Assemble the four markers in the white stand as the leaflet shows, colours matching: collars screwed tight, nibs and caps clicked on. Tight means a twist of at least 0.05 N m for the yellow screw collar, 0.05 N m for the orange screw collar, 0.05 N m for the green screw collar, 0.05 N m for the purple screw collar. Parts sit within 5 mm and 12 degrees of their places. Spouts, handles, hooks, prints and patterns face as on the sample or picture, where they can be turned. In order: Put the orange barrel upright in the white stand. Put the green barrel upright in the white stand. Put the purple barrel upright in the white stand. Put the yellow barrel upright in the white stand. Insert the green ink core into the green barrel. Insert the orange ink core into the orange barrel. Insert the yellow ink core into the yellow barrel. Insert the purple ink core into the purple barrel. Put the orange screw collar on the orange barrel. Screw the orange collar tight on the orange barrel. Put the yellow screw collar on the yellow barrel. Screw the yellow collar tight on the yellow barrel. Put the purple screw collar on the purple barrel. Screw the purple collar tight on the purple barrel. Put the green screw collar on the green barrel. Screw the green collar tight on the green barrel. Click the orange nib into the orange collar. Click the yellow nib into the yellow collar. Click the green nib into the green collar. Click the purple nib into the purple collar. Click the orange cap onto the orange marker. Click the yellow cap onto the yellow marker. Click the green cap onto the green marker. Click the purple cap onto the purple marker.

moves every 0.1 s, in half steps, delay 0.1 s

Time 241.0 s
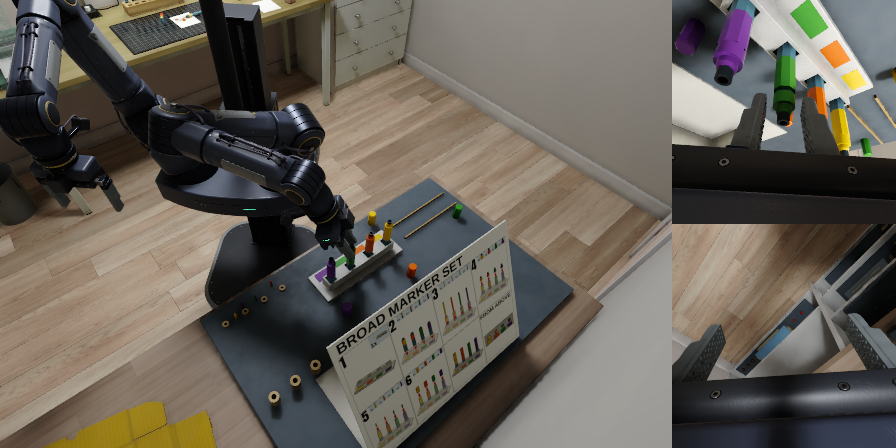C551 R369663394500600500600500491110e352587468 L511688384541591495512500599031e417630420

L501500502501500518500
L499500502503500518500
L499500502503500518500
L501500502501500518500
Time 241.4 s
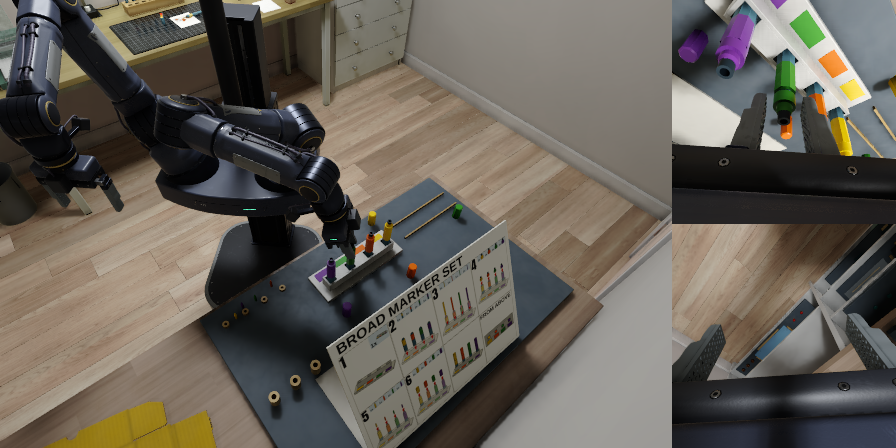C551 R369663394500600500600500491110e352587468 L511689384529596497512499599031e423624418

L501500502501500518500
L501500502501500518500
L501500502501500518500e533482486
L501498502501500518500
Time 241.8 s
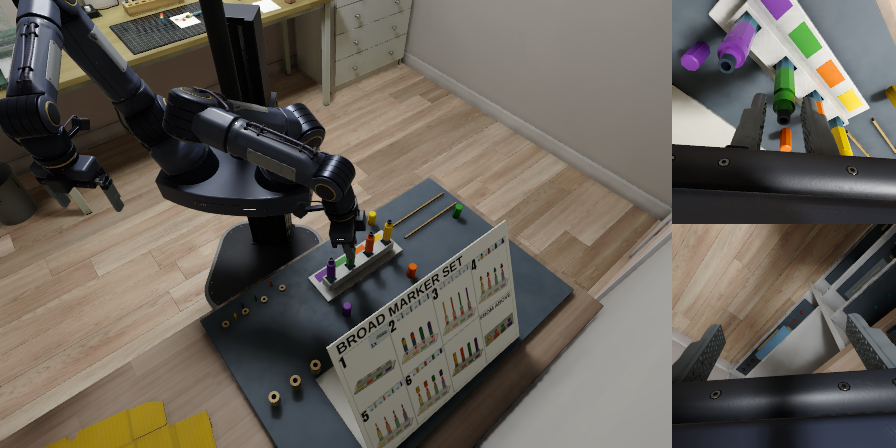C551 R369663394500600500600500491110e352587468 L511689384518598498512500599031e429619416

L499498502501500518500
L499498502501500518500
L501500502503500516500
L501502502501500512500
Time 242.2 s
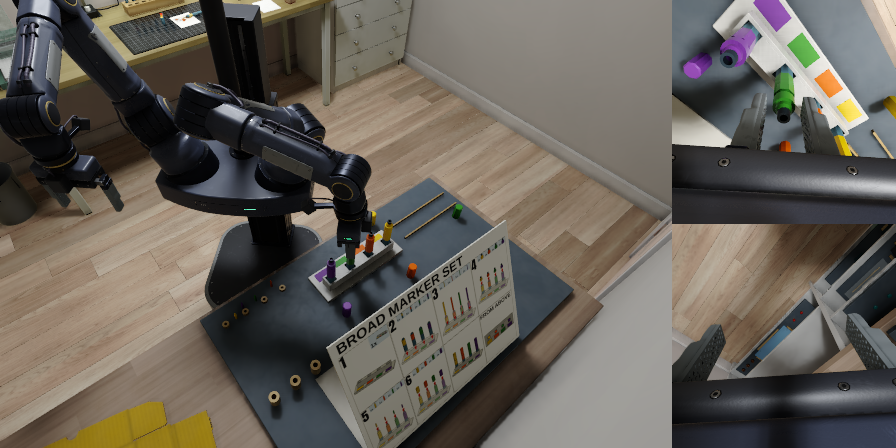C551 R369663394500600500600500491110e352587468 L511689384503600500512500599031e438615414

L501502502500500506500
hold
hold
L501498502500500500497
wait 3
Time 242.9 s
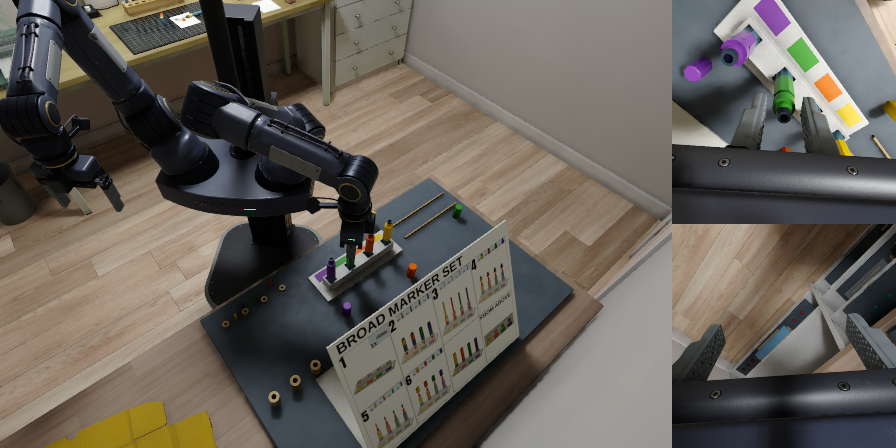C551 R369663394500600500600500491110e352587468 L511689384500600500512500599031e440614413

hold
hold
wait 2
L501500502500500500497
hold
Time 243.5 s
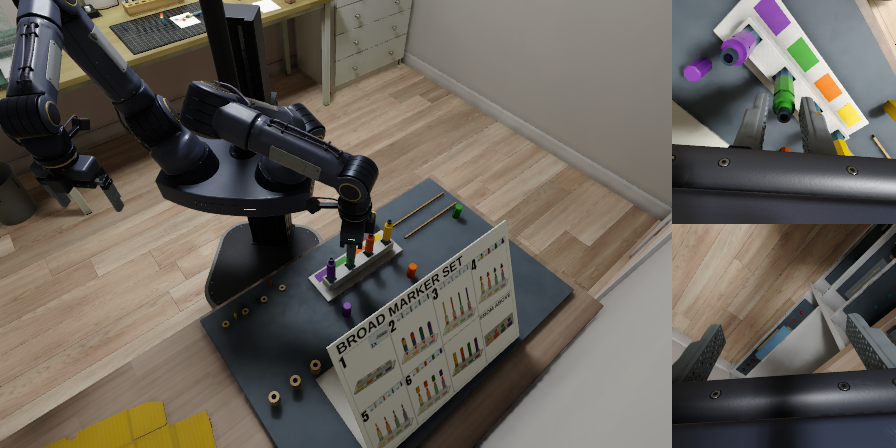C551 R369663394500600500600500491110e352587468 L511689384500600500512500599025e440614413

L501498502500500500497
hold
L501498502500500500497
hold
L501500502500500500497
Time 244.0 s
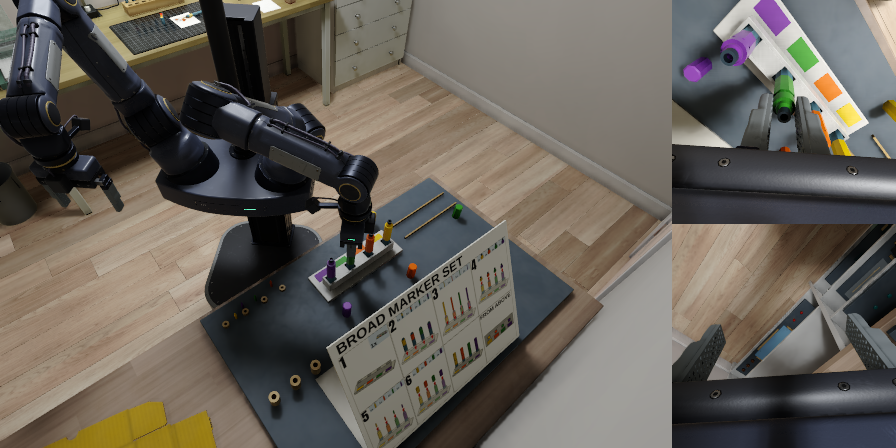C551 R369663394500600500600500491110e352587468 L511689384500600500512500599020e440614413

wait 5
L499502502
hold
hold
L501502502501504502500
L501502502501526502500
